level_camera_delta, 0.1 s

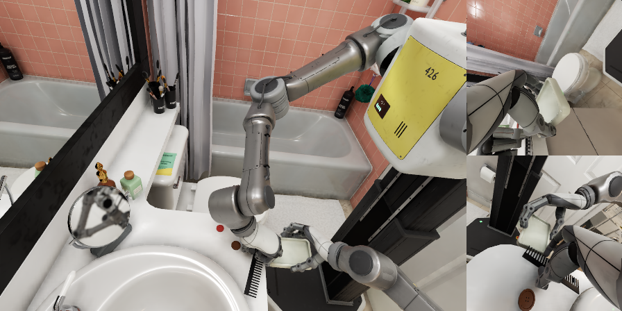R 148 657 315, 0 100 -1, 96 0 -26, 13, tips 16 29 122, 18 71 123, 7 47 72, -11 44 65. L 252 668 331, -53 85 1, 2 3 -100, 82, tips 11 -5 134, 25 -103 136, 7 -104 136, -11 -100 131. Camera 660, 8 67 74, 99 -11 0

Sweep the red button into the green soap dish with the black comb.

R499490501500500500487t500505499i501497499m500500498r500501498 L500499500500500500485t500461495i499519501m498518500r500500500
